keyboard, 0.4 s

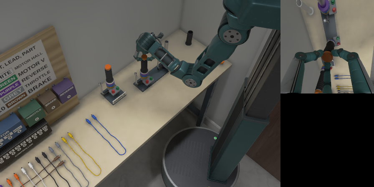R 13 1107 1005, -3 99 16, 3 16 -99, 25, tips 0 -20 151, 18 10 151, -19 11 151. Base. Camera 1338, -1 82 57, 100 1 0

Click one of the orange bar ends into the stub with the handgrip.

> r7 w1 x15
